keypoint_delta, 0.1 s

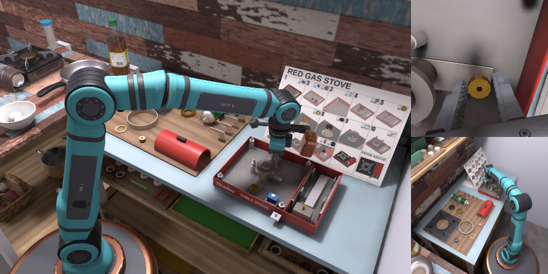R 233 797 841, 0 100 0, 22 0 98, 33. Camera 830, 0 64 77, 100 0 0

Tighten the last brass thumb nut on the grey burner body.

R500500500492500512508500488
